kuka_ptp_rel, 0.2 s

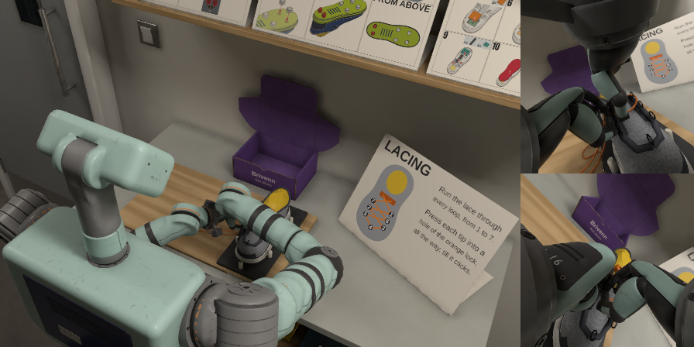R joints 61 19 -67 89 57 -103 114, 492 18 98, -1 0 -100, 100 -7 -1, 0, tips 15 32 90, 16 44 92, 6 37 59. L joints 16 15 -31 104 14 -51 66, 495 34 94, 33 -50 -80, -93 -4 -36, 0, tips 15 -33 91, 17 -44 92, 6 -38 53. Torso joints 359. Base. Camera -366 -492 1150, 66 37 -65, 49 -87 0

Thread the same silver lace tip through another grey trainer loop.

R: SET_thumb({thumb_x 0.9, thumb_y 1.6, thumb_z -0.8})
R: SET_index({index_x 0.5, index_y -0.9, index_z -0.5})
R: SET_middle({middle_x 0.0, middle_y 0.1, middle_z -1.4})
L: SET_thumb({thumb_x -1.1, thumb_y 6.1, thumb_z 4.1})
L: SET_index({index_x -0.6, index_y -5.5, index_z 4.2})
